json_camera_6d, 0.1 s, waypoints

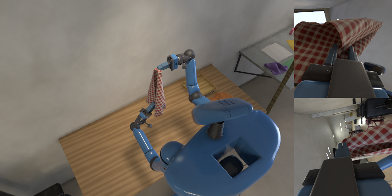R 79 -189 1575, -89 41 -21, 9 61 79, 2. L 51 45 1789, 63 -74 -23, -39 -4 -92, 33. Base. Camera 2741, -3 -64 -77
{"right": {"position": [0.079, -0.189, 1.575], "rotation": [-0.453, -0.679, 0.577, 0.093, 0.608, 0.788], "gripper": 0.002}, "left": {"position": [0.051, 0.045, 1.789], "rotation": [-0.677, -0.667, 0.312, -0.386, -0.039, -0.922], "gripper": 0.033}, "base": [0.000, 0.000, 0.000]}

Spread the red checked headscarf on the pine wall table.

{"right": {"position": [0.079, -0.188, 1.574], "rotation": [-0.453, -0.677, 0.580, 0.101, 0.608, 0.788], "gripper": 0.004}, "left": {"position": [0.051, 0.045, 1.790], "rotation": [-0.678, -0.666, 0.311, -0.386, -0.038, -0.922], "gripper": 0.020}, "base": [0.000, 0.000, 0.000]}
